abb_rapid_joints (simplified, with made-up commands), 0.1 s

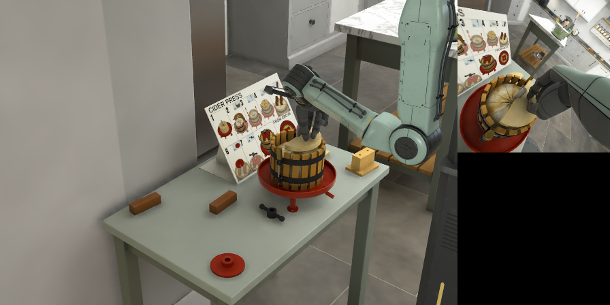R joints 2 -11 119 -39 -98 74, 415 -136 225, 3 -3 -100, 10 -99 3, 4, tips 20 45 148, 32 70 150, 7 66 149, -13 52 68. Torso joints 794. Base. Camera -402 1254 1072, 55 -68 -49, -78 -62 -2
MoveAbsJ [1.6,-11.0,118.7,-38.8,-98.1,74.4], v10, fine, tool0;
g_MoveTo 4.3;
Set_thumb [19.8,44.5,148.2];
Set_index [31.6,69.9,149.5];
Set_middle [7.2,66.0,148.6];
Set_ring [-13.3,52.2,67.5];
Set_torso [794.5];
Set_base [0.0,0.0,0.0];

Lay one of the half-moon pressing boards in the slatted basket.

MoveAbsJ [1.7,-11.5,117.2,-38.6,-96.5,75.7], v80, fine, tool0;
g_MoveTo 0.0;
Set_thumb [21.7,54.2,145.2];
Set_index [29.6,61.9,146.5];
Set_middle [8.2,64.0,148.6];
Set_ring [-13.3,52.3,67.5];
Set_base [-0.1,0.0,0.0];
